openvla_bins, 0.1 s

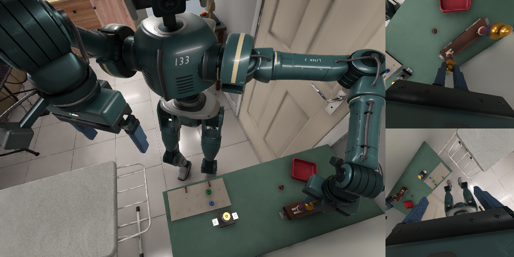R -152 21 350, 8 56 82, -96 -19 22, 110. L 374 232 553, 8 57 81, 80 45 -40, 17. Base. Camera 1609, -8 -56 -82

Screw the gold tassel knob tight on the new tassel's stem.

128 128 128 128 128 128 255 127 128 128 131 153 164 1 128 128 128
